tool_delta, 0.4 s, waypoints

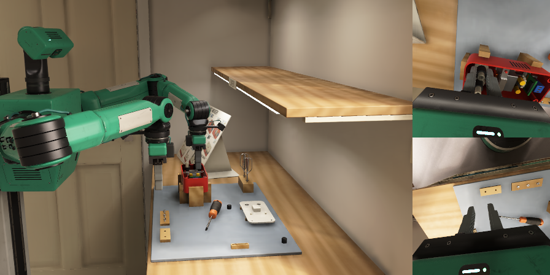R -136 393 1219, 0 100 1, -11 0 99, 27. L -35 465 1666, -1 100 1, 11 1 -99, 19. Base. Camera 577, 0 21 98, 100 1 0

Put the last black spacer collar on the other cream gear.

R500500500 L500501509500500500481
